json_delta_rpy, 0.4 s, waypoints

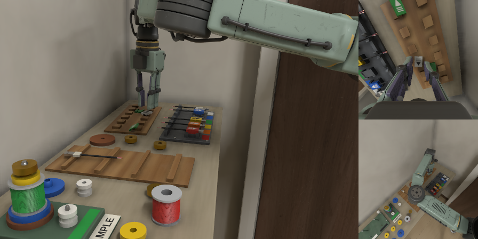R 755 -185 51, 0 0 -100, 98 -19 0, 26. Base. Camera 420 617 276, 27 -91 -30, -96 -29 4

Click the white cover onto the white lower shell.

{"arm": {"position": {"x": 0.0, "y": -0.6, "z": -18.9}, "rotation": {"roll": 0.1, "pitch": -0.2, "yaw": 0.2}}, "base": {"forward": 0.1, "left": 0.1, "turn_left": 0.0}}
